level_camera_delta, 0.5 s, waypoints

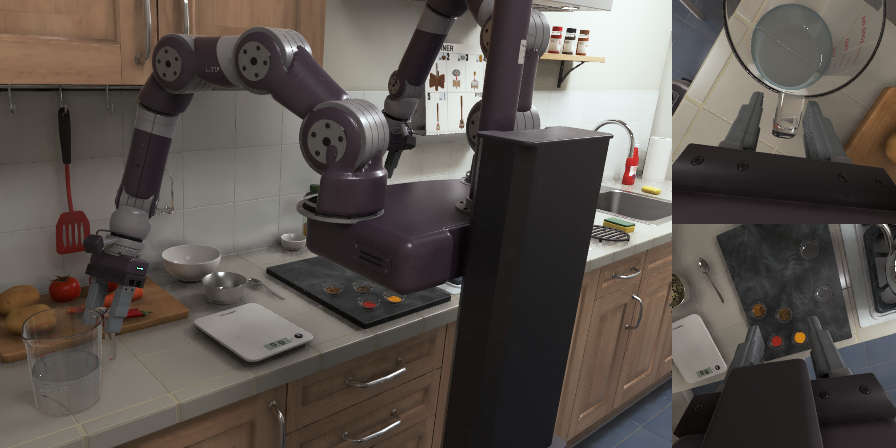R 118 290 1416, -19 94 29, 85 0 53, 50. L -382 497 970, -19 91 -37, -89 0 46, 45. Base. Camera 603, 2 29 96, 100 -6 0

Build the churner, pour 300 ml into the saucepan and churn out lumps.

R500500500 L497524492500500500497 B500500500
